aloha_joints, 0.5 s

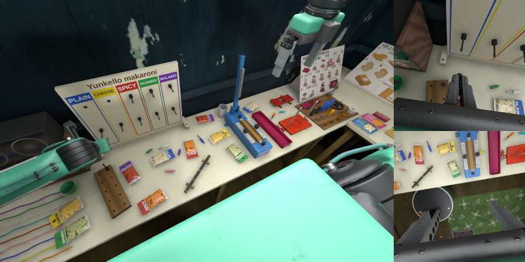R joints 14 112 7 119 119 -97 30, 394 -442 520, 0 0 -100, 1 -100 0, 110. L joints 68 43 -89 118 28 -77 -98, 614 168 209, 66 0 -75, 0 -100 -1, 4. Torso joints 700. Base. Camera 135 -22 746, 57 -28 -78, -43 -90 1
[1.192, 0.758, -1.552, 2.060, 0.485, -1.347, -1.716, 0.04, 0.239, 1.947, 0.128, 2.084, 2.080, -1.692, 0.517, 1.00, 0.700, 0.000, 0.000, 0.000]

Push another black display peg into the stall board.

[1.156, 0.668, -1.600, 2.075, 0.016, -1.411, -1.557, 0.00, 0.239, 1.947, 0.128, 2.084, 2.080, -1.691, 0.518, 1.00, 0.700, 0.000, 0.000, 0.000]
